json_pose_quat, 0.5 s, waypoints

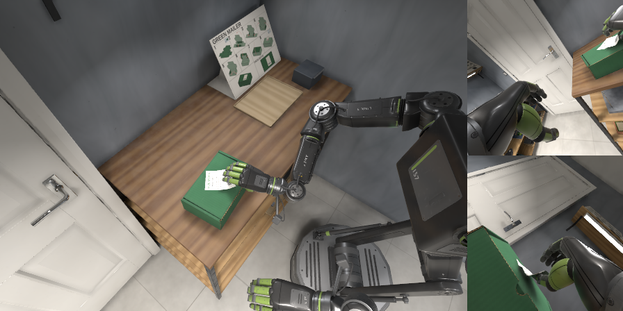R 630 -47 986, 81 -31 -49, 56 20 80, 23, tips 15 26 125, 21 63 125, 4 63 125, -13 64 122, -28 66 109. L 478 286 1015, 41 -3 -91, -91 10 -41, 70, tips 15 -5 124, 21 -89 126, 4 -89 125, -12 -90 121, -27 -89 109. Base. Camera 553 398 1770, 8 -57 -82, -99 -14 0
{"right": {"position": [0.630, -0.047, 0.986], "rotation": [0.466, 0.599, 0.621, 0.197], "gripper": 0.023, "thumb": [0.015, 0.026, 0.125], "index": [0.021, 0.063, 0.125], "middle": [0.004, 0.063, 0.125], "ring": [-0.013, 0.064, 0.122], "little": [-0.028, 0.066, 0.109]}, "left": {"position": [0.478, 0.286, 1.015], "rotation": [0.144, -0.655, 0.726, -0.153], "gripper": 0.070, "thumb": [0.015, -0.005, 0.124], "index": [0.021, -0.089, 0.126], "middle": [0.004, -0.089, 0.125], "ring": [-0.012, -0.090, 0.121], "little": [-0.027, -0.089, 0.109]}, "base": [0.000, 0.000, 0.000]}

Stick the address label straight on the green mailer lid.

{"right": {"gripper": 0.021, "thumb": [0.014, 0.028, 0.125], "index": [0.021, 0.064, 0.126]}, "left": {"rotation": [0.143, -0.655, 0.726, -0.154]}}
